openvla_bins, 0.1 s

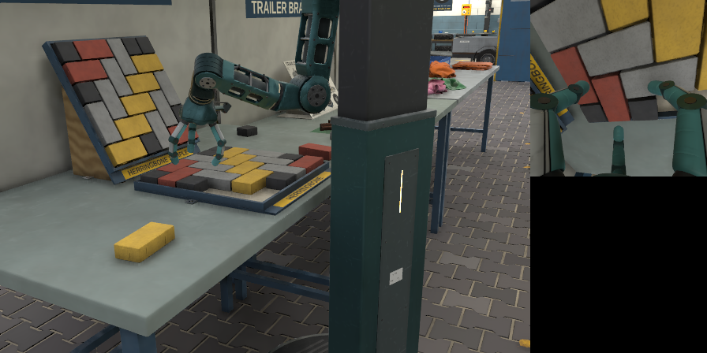R -181 -54 1318, -15 92 36, 27 39 -88, 97, tips 0 -57 153, 49 28 153, -49 29 152. Base. Camera 414, -2 -96 -29

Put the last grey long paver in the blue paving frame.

134 123 146 124 140 132 169 128 128 128 128 128 128 128 128 128 128 128 128
